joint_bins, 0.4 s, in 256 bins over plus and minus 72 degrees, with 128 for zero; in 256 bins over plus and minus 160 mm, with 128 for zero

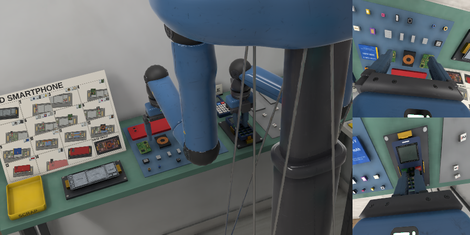R joints -34 -6 111 0 -104 -146, 340 -41 47, 0 0 -100, 0 -100 0, 20. L joints 5 -8 119 0 -111 -5, 373 239 83, 0 0 -100, 0 100 0, 94. Torso joints 731. Base. Camera -842 538 1006, 79 -23 -57, -34 -94 -9

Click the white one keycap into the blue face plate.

128 128 130 128 126 128 53 128 128 128 128 128 128 255 128 128 128 128
